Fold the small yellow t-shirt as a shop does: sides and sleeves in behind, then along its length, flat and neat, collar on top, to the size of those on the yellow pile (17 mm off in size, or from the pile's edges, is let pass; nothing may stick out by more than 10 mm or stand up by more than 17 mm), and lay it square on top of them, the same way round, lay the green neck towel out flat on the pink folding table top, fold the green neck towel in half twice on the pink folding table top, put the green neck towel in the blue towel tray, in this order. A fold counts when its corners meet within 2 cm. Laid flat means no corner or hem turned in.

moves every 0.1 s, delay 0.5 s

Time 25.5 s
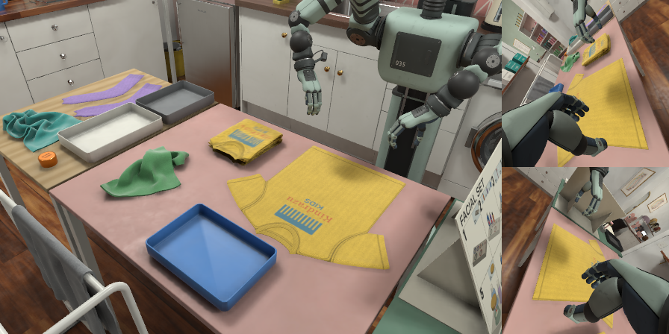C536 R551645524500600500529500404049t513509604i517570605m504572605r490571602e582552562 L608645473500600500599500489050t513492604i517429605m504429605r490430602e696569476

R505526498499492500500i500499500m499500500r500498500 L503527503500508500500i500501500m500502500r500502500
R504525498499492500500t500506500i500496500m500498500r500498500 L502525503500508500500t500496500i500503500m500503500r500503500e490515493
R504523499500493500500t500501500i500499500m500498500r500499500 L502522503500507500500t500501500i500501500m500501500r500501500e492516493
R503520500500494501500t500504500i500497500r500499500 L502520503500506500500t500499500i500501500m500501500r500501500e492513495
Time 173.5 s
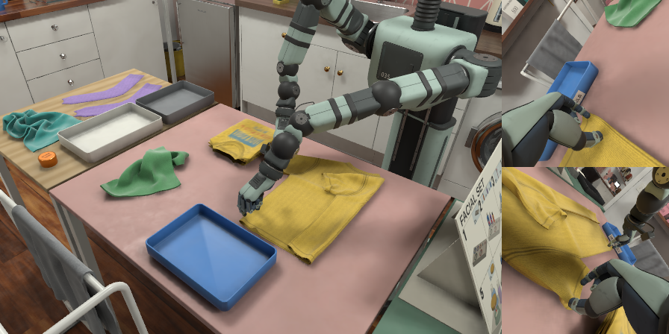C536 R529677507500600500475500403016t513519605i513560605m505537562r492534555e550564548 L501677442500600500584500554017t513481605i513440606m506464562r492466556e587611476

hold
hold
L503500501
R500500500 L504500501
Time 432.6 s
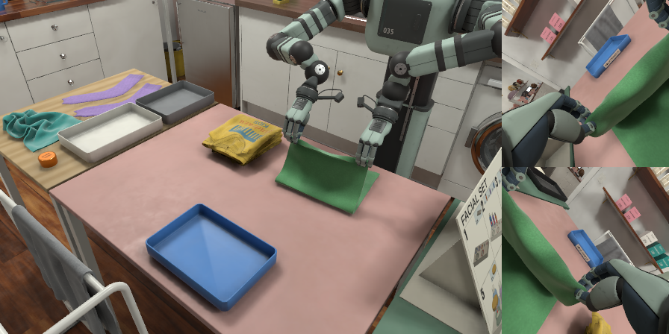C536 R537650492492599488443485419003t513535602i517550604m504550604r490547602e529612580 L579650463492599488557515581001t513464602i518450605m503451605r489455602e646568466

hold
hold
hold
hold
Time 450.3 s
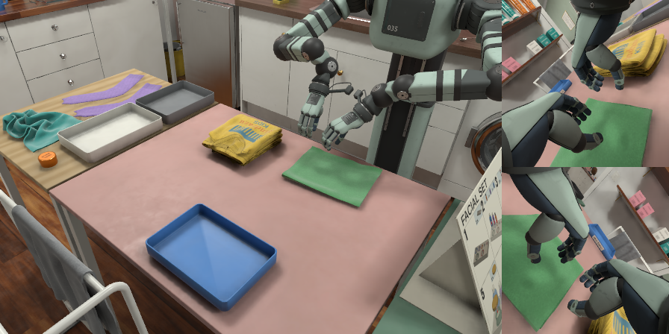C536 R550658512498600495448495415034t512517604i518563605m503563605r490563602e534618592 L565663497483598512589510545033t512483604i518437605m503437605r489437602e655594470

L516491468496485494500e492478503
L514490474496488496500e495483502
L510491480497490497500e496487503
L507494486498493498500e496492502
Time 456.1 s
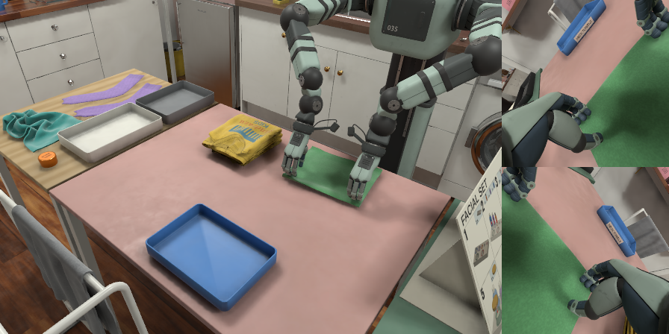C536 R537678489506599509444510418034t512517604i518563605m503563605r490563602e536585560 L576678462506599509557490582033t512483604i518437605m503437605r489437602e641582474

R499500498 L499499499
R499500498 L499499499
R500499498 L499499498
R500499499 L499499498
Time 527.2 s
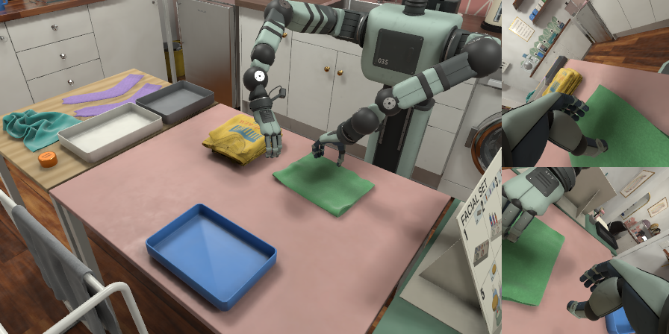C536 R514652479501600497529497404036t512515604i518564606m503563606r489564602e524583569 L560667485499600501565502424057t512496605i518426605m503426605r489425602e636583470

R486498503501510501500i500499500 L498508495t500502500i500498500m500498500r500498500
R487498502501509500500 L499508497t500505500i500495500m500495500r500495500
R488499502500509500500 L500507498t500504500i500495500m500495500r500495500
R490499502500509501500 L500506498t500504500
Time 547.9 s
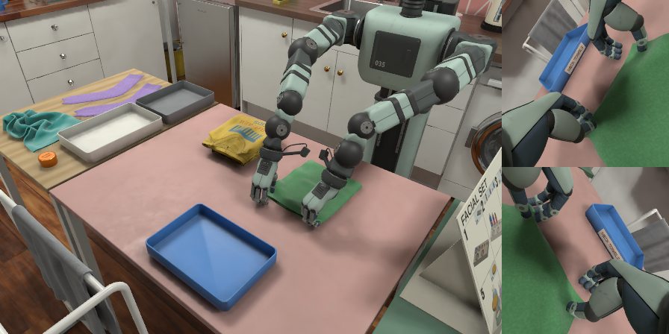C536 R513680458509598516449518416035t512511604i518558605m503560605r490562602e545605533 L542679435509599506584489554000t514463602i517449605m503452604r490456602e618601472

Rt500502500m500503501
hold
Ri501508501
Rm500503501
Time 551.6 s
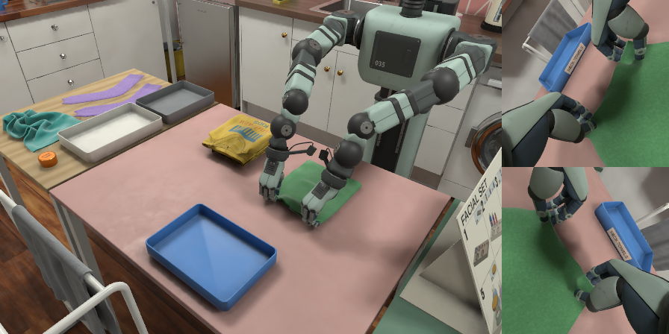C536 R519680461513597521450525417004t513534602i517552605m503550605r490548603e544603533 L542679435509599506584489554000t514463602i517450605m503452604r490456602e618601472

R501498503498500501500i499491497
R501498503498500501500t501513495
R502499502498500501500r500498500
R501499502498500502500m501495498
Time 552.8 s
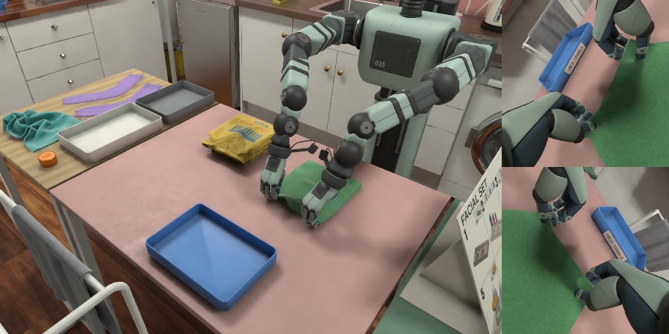C536 R519679461509599515449517416003t513535603i518551605m504549605r489547603e537600539 L542679435509599506584489554000t514463602i517450605m503452604r490456602e618601472

Rr500498499 L502498501
R501496502498500501500i499490497 L502495501499500501500
R502492503496500502500 L502491502498500503500
R502489504495500503500 L503489503497500504500
R503487503494500504500i499489496 L504487503497500504500
R503486503494500504500 L505486504497500504500
R503487505494500504500 L505485505497500505500
R504487505494500503500 L505486505498500505500
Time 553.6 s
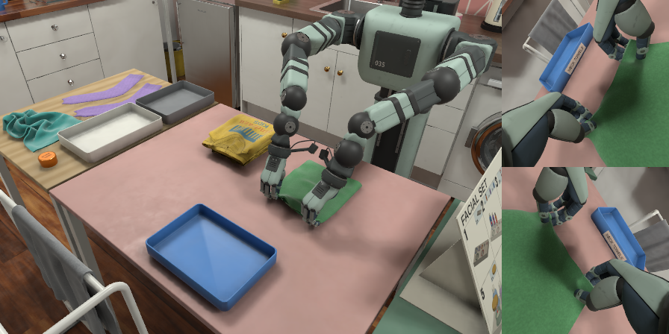C536 R519678461508599513449515415003t513535603i518551605m504549605r489546602e535599541 L542678435508600505584491554000t514463602i517450605m503452604r490456602e620599470

R505487505495500503500 L506486505497500504500
R505488506495500503500 L506488506497500504500
R506490507495500503500 L506488506498500504500
R506491506496500502500e494500508 L506490506498500504500
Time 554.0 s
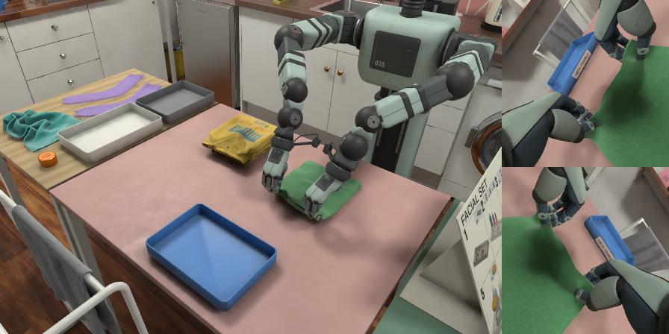C536 R520673462502600504448505415002t513535603i517551605m504549605r489546602e529594546 L543672436501600500584499554000t514463602i517449605m503452604r490456602e626594466

R504492505497500502500 L505492505498500503500
R503496503 L504496503499500502500
R501498501
L501499501
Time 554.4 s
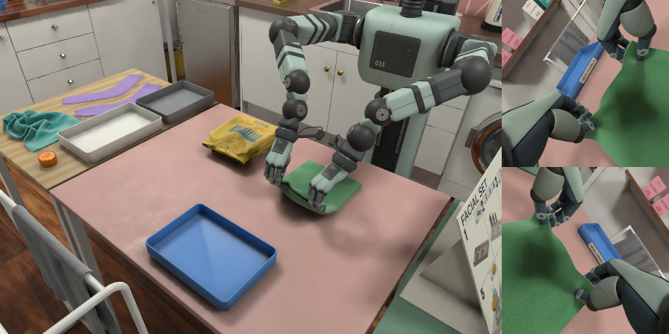C536 R521668464498600497448496415002t513535603i517551605m504549605r489546602e527592550 L545668438495600497584506554000t514463602i517449605m503452604r490456602e631590464

hold
R501499502
R503497503499500501500 L503496503499500501500
R505495505498500501500 L505494505498500502500
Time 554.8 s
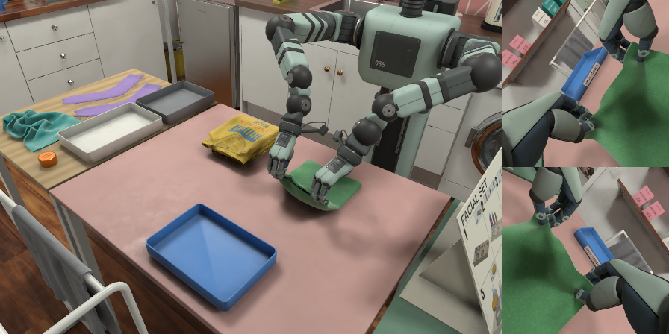C536 R523665466495600492448491415002t513535603i517551605m504549605r489546602e525591553 L547664440491599495583511554000t514463602i517449605m503452604r490456602e635588462

R506494506497500502500 L507493506498500503500
R506493507496500502500 L508493507498500504500
R506493508496500502500 L508493508497500504500
R507494508496500503500 L509493509497500504500
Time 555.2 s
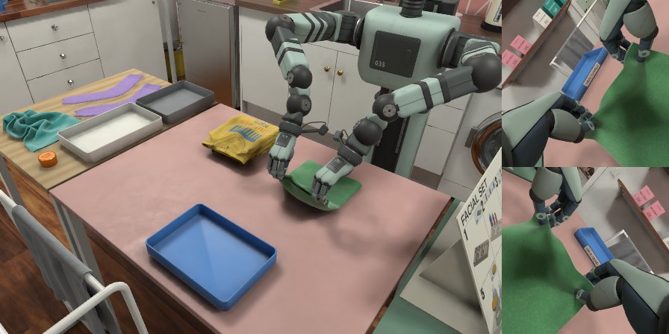C536 R523665466495600492448491415002t513535603i517551605m504549605r489546602e525591553 L547664440491599494583511554000t514463602i517449605m503452604r490456602e635588462

R507495509495500503500m500494497 L509493509497500504500
R508495510495500503500 L510494510497500505500
R509496510495500503500 L511494511497500505500
R509497510495500503500 L511495511497500505500e514504495
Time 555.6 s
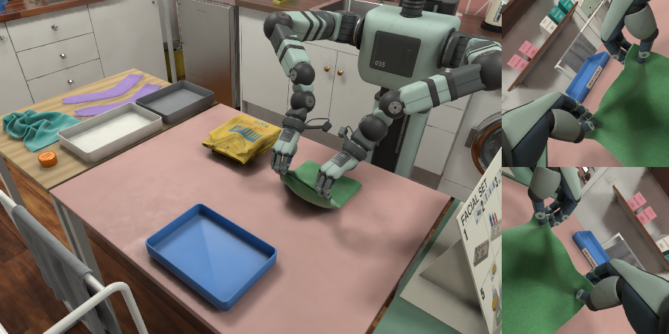C536 R525663468493599487449485415002t513535603i517551605m504549605r489546602e523589555 L549662442486599491583517554000t514463602i517449605m503452604r490456602e639586461

R509497510494500504500 L511495512496500506500e513505495
R510497511494500504500 L512497512496500506500
R510498511494500503500 L512497512497500506500
R509498511494500503500 L511498512497500505500
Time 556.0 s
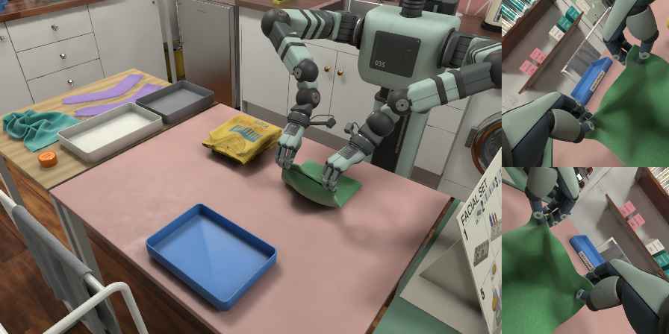C536 R529661472488597479450476417002t513535602i517551605m503549605r489546602e521588559 L554659447478597486581526553000t514463602i517449605m503452604r490456602e646584459

R509499511495500504500 L510499512496500505500
R509500510495500503500 L510501511496501505500
R509502509495500503500e498508502 L510502510497501505500
R508503509496500503500 L509503510498500505500
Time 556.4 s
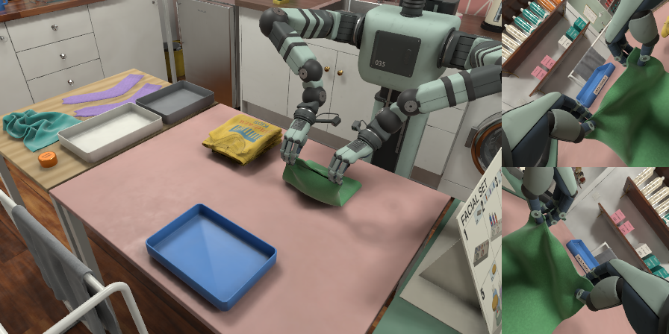C536 R532660476483595472451467419002t513536602i517551605m503549605r489546602e520588561 L558657451471594481579535551000t514463602i517449605m503452604r490456602e651585457

R508503509496500503500 L508504510498500504500
R508503508496500502500 L508504509497500504500
R507503507496500502500 L507504508498500504500
R506503506497500502500 L506503506499500503500
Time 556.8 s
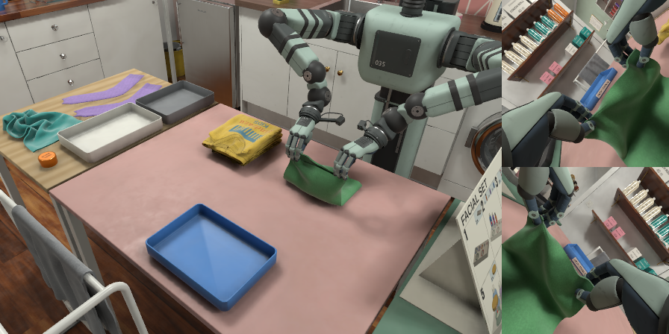C536 R536660480478590464453457423002t513536602i517551605m503549605r489546602e519590563 L562657456463590476576544548000t514463602i517449605m503452605r490456602e656587456

R503501504 L504501504499500501500
hold
hold
hold
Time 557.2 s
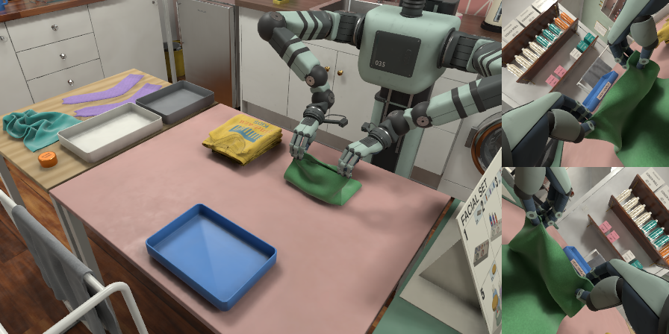C536 R539662483475587458455451425001t513536602i517551605m503549605r489546602e519591562 L565659460458586473573550547000t514463602i517449605m503451605r490456602e657590455

hold
hold
L500500500
L499500500
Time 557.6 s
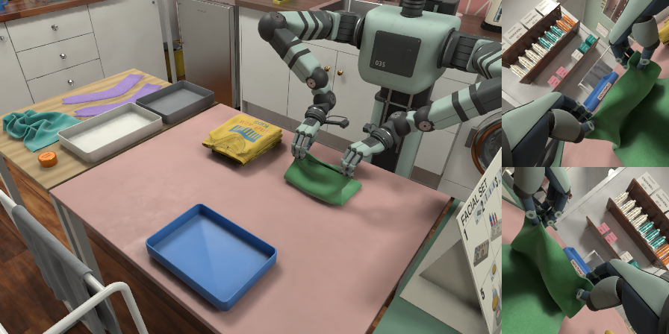C536 R539662484474587457455450426001t513536602i517551605m503549605r489546602e519591562 L566660460457586472572551546000t514463602i517449605m503451605r490456602e657590455

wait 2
L501499502
R503500503499500500500 L503501504499500501500
R505501505498500501500 L505502505499500502500
R507502506 L507504507499500502500
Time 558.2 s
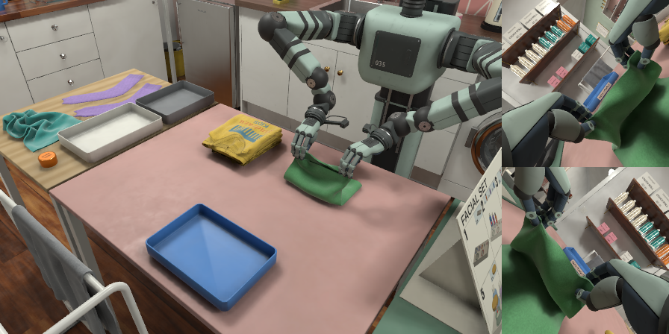C536 R539662484474587457455450426001t513536602i517551605m503549605r489546602e519591562 L566660460457586472572551546000t514463602i517449605m503451605r490456602e657590455

R507503507498500501500 L507505509499500502500
R507505508498500502500 L507506510499500502500e490508500
R507505508498500502500 L508506509498500502500e487510500
R508505508497500501500 L508507509498500503500
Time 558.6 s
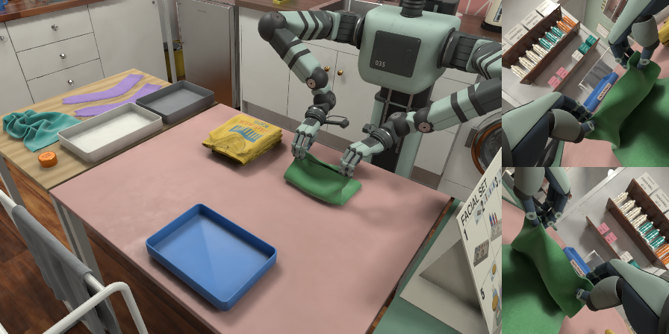C536 R540662484474586457455449426001t513536602i517551605m503549605r489546602e519591562 L566660461456585472572552546000t514463602i517449605m503451605r490456602e656590455

R507505508497500501500 L508507508t501488495
R507506507498500501500 L507508509499500503500
R506506507498500502500 L507508509498500504500e486532504
R505506507498500502500 L506508510e507544500
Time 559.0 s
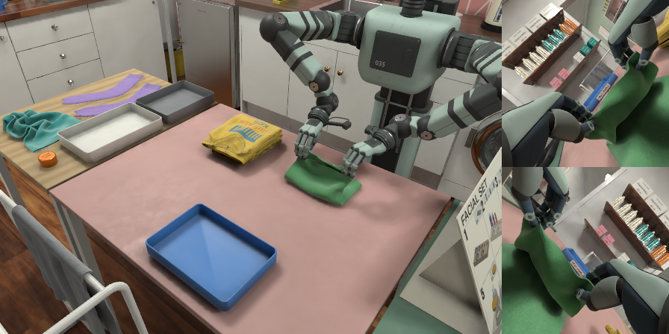C536 R542664487472584454457446428001t513536602i517551605m503549605r489546602e520591560 L569663464454584471570555545000t514463602i517449605m503451605r490456602e653592455

R505506506498500501500 L506507507498499503500e527547497
R506506505498500501500 L507505504498499503500e527540500
R501499499500500500500 L501499500500500500500
R499495497
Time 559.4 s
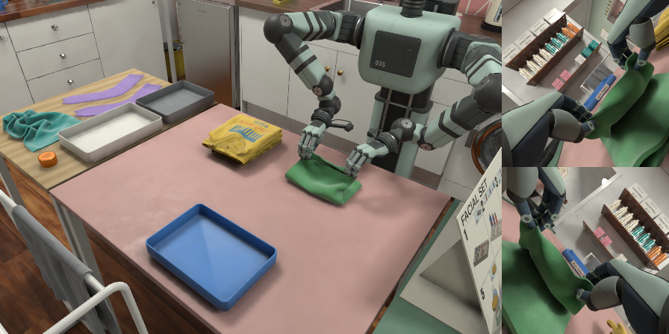C536 R545667490470582451458442430001t513536602i517551605m503549605r489546602e524591554 L572666468450581469568559543000t514463602i517449605m503451605r490456602e644603457

hold
L501499502
hold
hold
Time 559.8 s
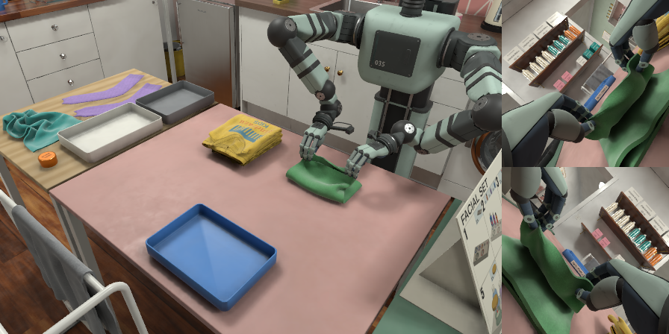C536 R547670492469580449459440431001t513536602i517551605m503549605r489546602e526592551 L573668470449580468567560543000t514463602i517449605m503451605r490456602e648612457

R500499500 L501499501 B499500500
R499499498 L499499499 B497499500
R498499496 L498499496 B495499500
R497499494 L498499495 B492499500
R496499492 L497499493 B490498500
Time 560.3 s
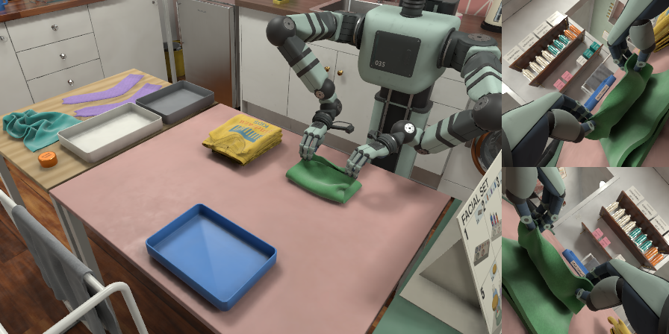C536 R546669491470581449458441431001t513536602i517551605m503549605r489546602e525591552 L573668470449580468567560543000t514463602i517449605m503451605r490456602e648611457

R496499491 L496499492 B488497500
R494499489 L494499490 B487497500
R493499489 L494499490499500500500 B486497500
R494499488 L494499489 B485497500
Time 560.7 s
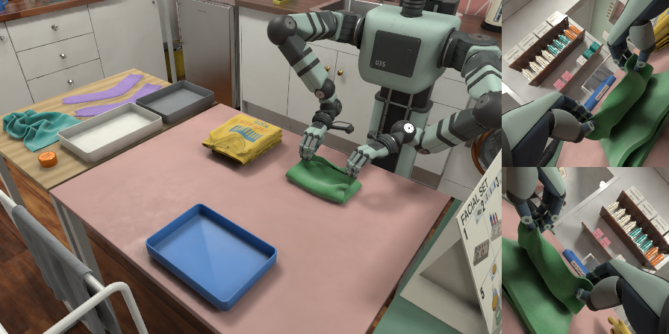C536 R546669491470581449458441431001t513536602i517551605m503549605r489546602e526591552 L573668469449580468567560543000t514463602i517449605m503451605r490456602e649610457

R494499488 L494499488 B485497500
R494499488 L494499488 B486498500
R494499489 L494500489 B487498500
R494500490 L495500490 B488497500
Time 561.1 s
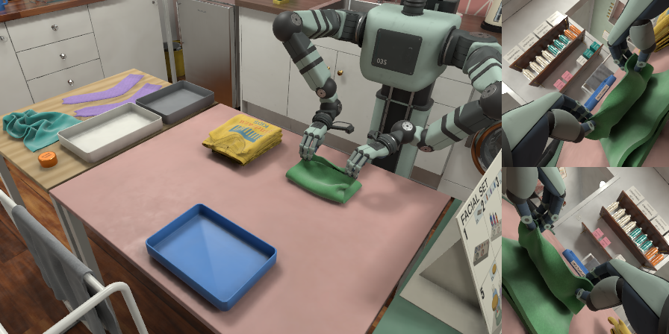C536 R546669491470581449458441431001t513536602i517551605m503549605r489546602e532588555 L573668469449580468567560543000t514463602i517449605m503451605r490456602e654604463

R495500491 L496499492 B489497500
R496499494 L496499494 B491498500
R497498495 L497499495 B493499500
R499499496 B495499500
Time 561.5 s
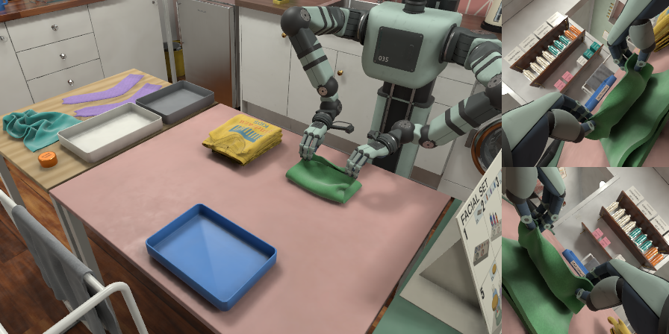C536 R546669491470581449458441431001t513536602i517551605m503549605r489546602e539585558 L573668470449580467567561543000t514463602i517449605m503451605r490456602e659601468

L500500499
R500500501
hold
R500499501
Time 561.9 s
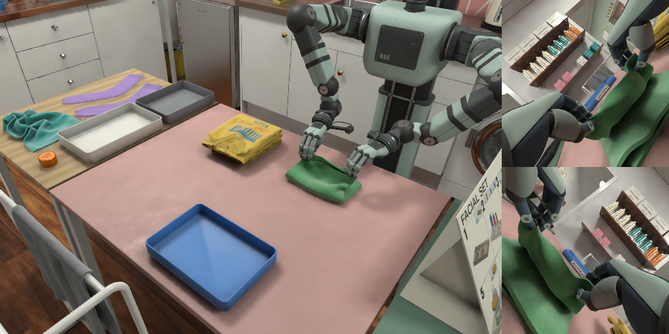C536 R546669492470581449458441431001t513536602i517551605m503549605r489546602e542585561 L573668470449580467567560543000t514463602i517449605m503451605r490456602e661600471

hold
hold
hold
hold
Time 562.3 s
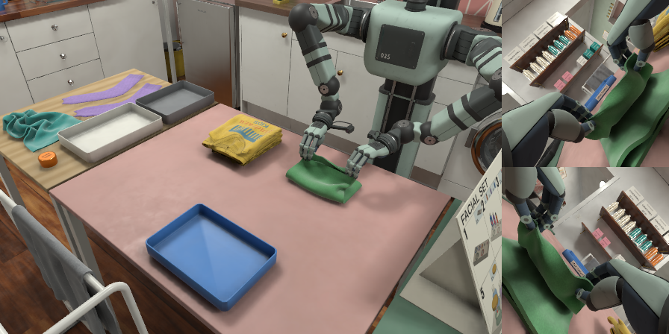C536 R546669492470581449458441431001t513536602i517551605m503549605r489546602e543585561 L573668470449580467567560543000t514463602i517449605m503451605r490456602e662600472

R501500503 L502501502
R502501504 L503502503
R503503506499500501500 L503502504
R504503506 L504503505
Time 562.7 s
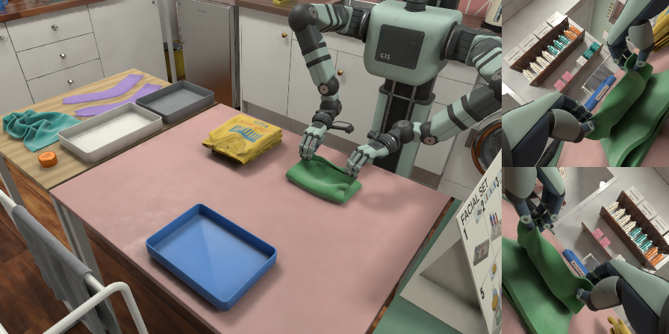C536 R546669492470581449458441431001t513536602i517551605m503549605r489546602e543584561 L573668470449580467567560543000t514463602i517449605m503451605r490456602e662600472

R504504506 L505504505
R503504507499501501500 L504504504499500501500
R503504507 L504504504
R504505507499500500500 L504505505
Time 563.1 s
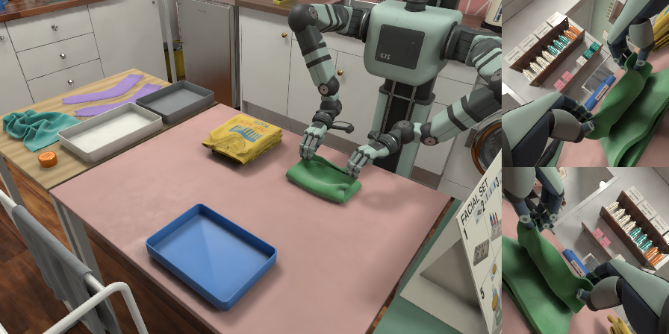C536 R547669492470581449458441431001t513536602i517551605m503549605r489546602e542585561 L574668470449580467567560543000t514463602i517449605m503451605r490456602e662600472

R504505507498500501500 L504504505500500501500
R504505507 L504505505
R503505506499500501500 L504505504499500501500
R503505506 L504505504
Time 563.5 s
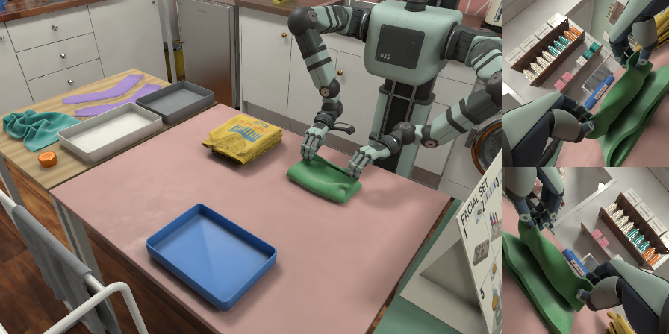C536 R548671495468580448459439432001t513536602i517551605m503549605r489546602e542587561 L575670472449579467567561543000t514463602i517449605m503451605r490456602e661602472

R503505506499500501500 L504505504499500501500
R502505505 L503505504499499502500
R502504504499500500500 L503504503
R502503504498500500500 L503503503499500501500
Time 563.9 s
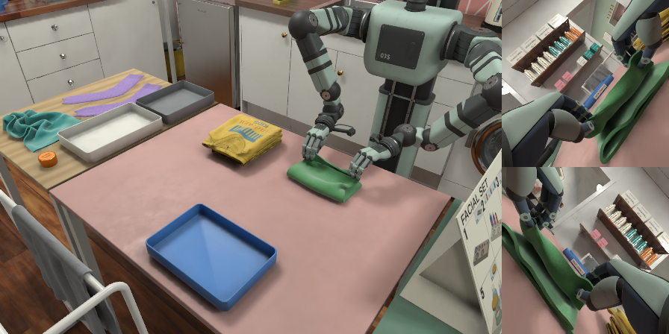C536 R550674498467578447459438433001t513536602i517551605m503549605r489546602e543590559 L577673474448578467566562542000t514463602i517449605m503451605r490456602e659606473

R501502503
hold
hold
L500502501501500498500
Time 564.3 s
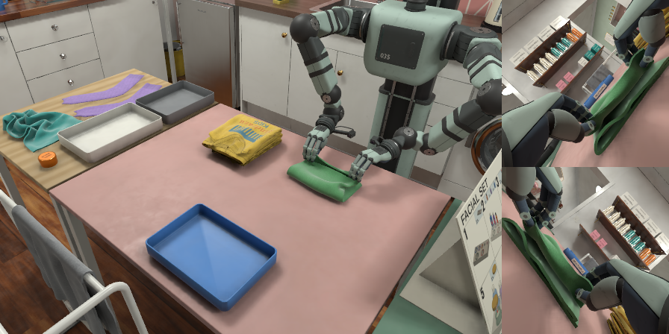C536 R551676499467577446460436434001t513536602i517551605m503549605r489546602e544592558 L578675475446577465565564542000t514463602i517449605m503451605r490456602e658610473

L500505501502500497500
L500505501503500496500
L500506501503500495500
L500506501503500495500
